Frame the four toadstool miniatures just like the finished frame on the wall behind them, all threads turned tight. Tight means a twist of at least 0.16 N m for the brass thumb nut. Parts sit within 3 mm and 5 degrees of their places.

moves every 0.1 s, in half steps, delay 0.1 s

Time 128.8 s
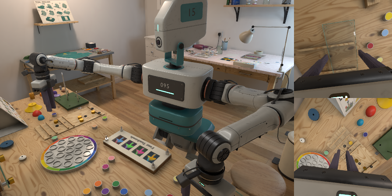C526 R371627483500600500519500598024e410586542 L537648344500600500442500581128e601575383

L500520500
L500520500
L500514500
L500508500
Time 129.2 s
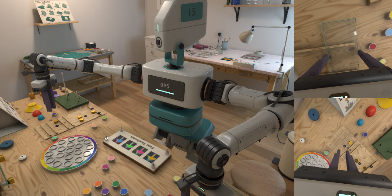C526 R371627483500600500519500598024e410586542 L537652344500600500442500581128e601576382

L500504500
L500504500
L500502500500500500484
hold
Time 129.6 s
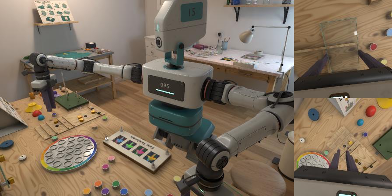C526 R371627483500600500519500598024e410586542 L537653344500600500442500581128e601576382

hold
hold
hold
hold
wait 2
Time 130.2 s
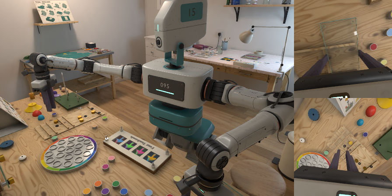C526 R371627483500600500519500598024e410586542 L537653344500600500442500581124e601576382

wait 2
L500482500e500486504
L499462502500502500500
L489438515500514500500
L479424532500526500500
